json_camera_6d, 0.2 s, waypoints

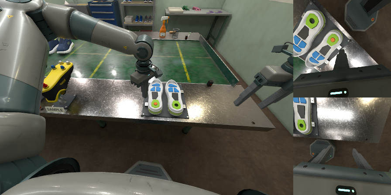R 441 27 417, 0 65 76, 99 11 -9, 88. L -10 -12 550, 0 64 76, -67 57 -48, 0. Base. Head 8 49. Camera 543, 0 -65 -76
{"right": {"position": [0.441, 0.027, 0.417], "rotation": [0.140, -0.755, 0.641, 0.990, 0.105, -0.092], "gripper": 0.088}, "left": {"position": [-0.010, -0.012, 0.550], "rotation": [0.742, 0.511, -0.434, -0.670, 0.569, -0.476], "gripper": 0.000}, "base": [0.000, 0.000, 0.000], "head": [0.140, 0.863]}

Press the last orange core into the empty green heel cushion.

{"right": {"position": [0.441, 0.027, 0.418], "rotation": [0.140, -0.755, 0.641, 0.990, 0.104, -0.094], "gripper": 0.088}, "left": {"position": [-0.094, -0.054, 0.502], "rotation": [0.718, 0.530, -0.451, -0.696, 0.550, -0.461], "gripper": 0.020}, "base": [0.000, 0.000, 0.000], "head": [0.138, 0.862]}
